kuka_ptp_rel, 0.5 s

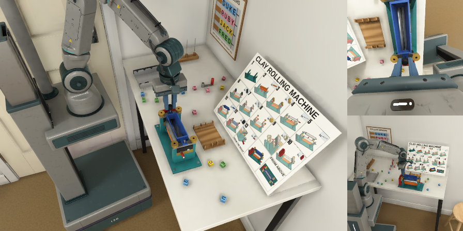R joints 3 15 -54 115 14 57 35, 327 -313 142, 0 0 -100, -99 15 0, 17. Torso joints 432. Camera 24 -932 796, 32 62 -72, 89 -46 0

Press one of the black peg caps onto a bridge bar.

PTP_REL {A1 0.47, A2 0.46, A3 0.25, A4 0.30, A5 0.49, A6 -0.58, A7 -0.56}
GRIP(0.0)
